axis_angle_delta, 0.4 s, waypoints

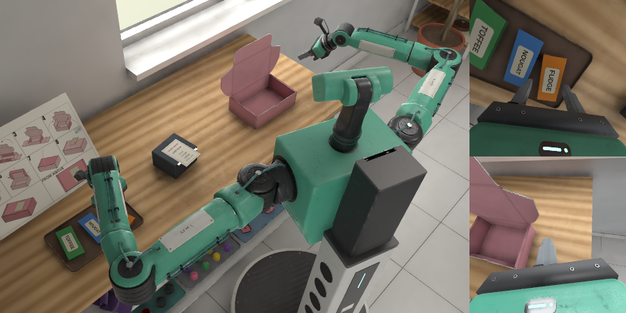R 689 -292 157, 54 43 -72, 62 -79 0, 0. L 325 604 49, 1 0 -100, 59 -81 1, 64. Base. Camera -606 701 1293, 59 -33 -74, -43 -90 5

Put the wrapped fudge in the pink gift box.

right position: 0.0 0.0 0.0; rotation: 0.90 -0.43 0.12 0.1; gripper: 0.0
left position: 0.5 0.0 -3.1; rotation: -0.01 0.03 1.00 1.5
base: 0.0 0.0 0.0
